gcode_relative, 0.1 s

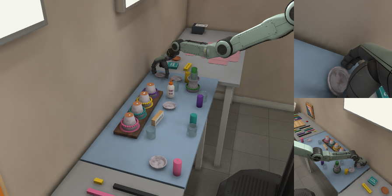R 824 -235 840, 0 0 -100, 96 -28 0, 91, tips 19 1 149, 31 111 150, 9 111 150, -13 48 80. Base. Camera 151 1353 1699, 38 -77 -52, -90 -44 -1

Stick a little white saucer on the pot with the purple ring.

G91 G1 X0.0 Y0.0 Z0.0 A0.0 B0.0 C0.0 S89.8
M100 (thumb) 0.2 2.6 0.0
M100 (index) 0.0 -1.6 0.0
M100 (middle) 0.0 -1.6 0.0
